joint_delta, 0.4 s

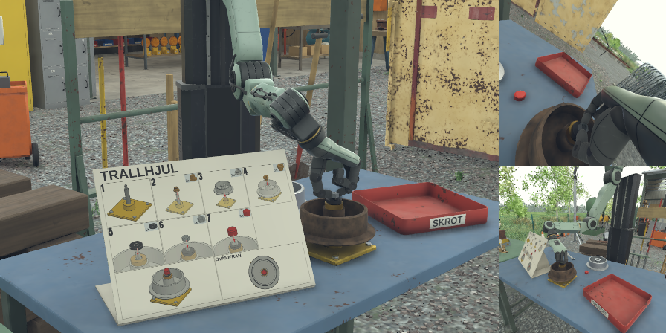R joints 3 24 69 39 -98 -95, 594 104 129, 1 4 -100, -10 99 4, 5, tips 22 38 128, 25 71 130, 8 55 76, -13 52 68. Torso joints 827. Base. Camera 2029 -529 614, -93 27 -25, 28 96 0

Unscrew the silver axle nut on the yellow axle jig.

R459624291427395219495t501509496i501491496m500499501r500500500 B500500500
